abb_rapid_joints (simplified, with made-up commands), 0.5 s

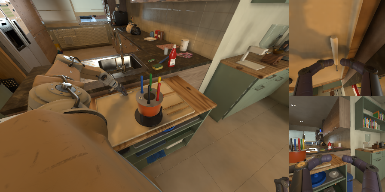R joints -5 33 -14 111 -17 21 125, 429 -160 225, 66 71 24, 74 -67 -6, 23, tips 0 -20 130, 0 19 130. L joints 58 84 -98 66 -15 16 -23, 380 681 25, 57 2 -82, 26 94 20, 14, tips 0 16 130, 0 -15 131. Torso joints 535. Base. Head 50 42. Camera 70 66 591, 47 57 -67, 77 -64 0
T_ROB_R: MoveAbsJ [-4.9,32.9,-13.6,110.9,-16.6,20.5,125.0], v10, fine, tool0;
T_ROB_R: g_MoveTo 22.9;
T_ROB_R: Set_thumb [0.0,-20.1,130.0];
T_ROB_R: Set_index [0.0,19.4,130.5];
T_ROB_L: MoveAbsJ [57.9,83.9,-97.8,66.2,-15.4,16.0,-23.0], v10, fine, tool0;
T_ROB_L: g_MoveTo 13.8;
T_ROB_L: Set_thumb [0.0,15.6,130.0];
T_ROB_L: Set_index [0.0,-14.7,130.5];
Set_torso [535.2];
Set_base [0.0,0.0,0.0];
Set_head [50.2,42.2];

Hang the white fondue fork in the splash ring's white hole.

T_ROB_R: Set_thumb [0.0,-20.0,130.0];
T_ROB_R: Set_index [0.0,19.5,130.4];
T_ROB_L: MoveAbsJ [55.2,81.5,-98.5,63.0,-12.0,17.0,-21.8], v40, fine, tool0;
T_ROB_L: g_MoveTo 14.0;
T_ROB_L: Set_index [0.0,-14.4,130.4];
Set_head [50.0,42.2];
